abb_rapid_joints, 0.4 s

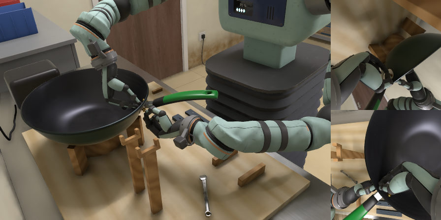R joints 70 40 -56 80 123 -92 128, 509 -31 1018, -41 78 -46, 44 -27 -86, 0, tips 12 34 104, 18 41 105, 3 39 104. L joints 29 21 -25 87 118 -61 130, 497 -12 1000, 19 -85 49, -3 49 87, 0, tips 15 -32 90, 16 -44 91, 6 -36 58. Torso joints 302. Base. Camera 831 484 1397, -52 -65 -56, -75 66 -7
T_ROB_R: MoveAbsJ [70.2,39.7,-55.9,80.3,122.5,-91.9,128.3], vmax, fine, tool0;
T_ROB_R: g_MoveTo 0.0;
T_ROB_R: Set_thumb [12.0,34.0,104.4];
T_ROB_R: Set_index [17.7,40.6,104.9];
T_ROB_R: Set_middle [3.2,39.4,104.4];
T_ROB_L: MoveAbsJ [29.4,20.5,-24.6,87.1,117.8,-61.4,129.9], vmax, fine, tool0;
T_ROB_L: g_MoveTo 0.0;
T_ROB_L: Set_thumb [14.7,-32.2,90.2];
T_ROB_L: Set_index [16.0,-43.9,91.1];
T_ROB_L: Set_middle [5.7,-36.4,57.7];
Set_torso [301.6];
Set_base [0.0,0.0,0.0];

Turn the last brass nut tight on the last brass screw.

T_ROB_R: MoveAbsJ [70.0,39.6,-56.0,80.4,122.4,-91.8,128.3], vmax, fine, tool0;
T_ROB_R: g_MoveTo 0.1;
T_ROB_R: Set_thumb [13.0,40.2,102.3];
T_ROB_R: Set_index [16.9,37.6,104.0];
T_ROB_R: Set_middle [3.4,40.1,104.5];
T_ROB_L: MoveAbsJ [29.6,20.5,-24.8,87.0,119.0,-61.6,131.2], vmax, fine, tool0;
T_ROB_L: g_MoveTo 6.6;
T_ROB_L: Set_thumb [14.4,-24.7,90.4];
T_ROB_L: Set_index [14.9,-53.2,91.2];
T_ROB_L: Set_middle [5.2,-36.1,61.9];
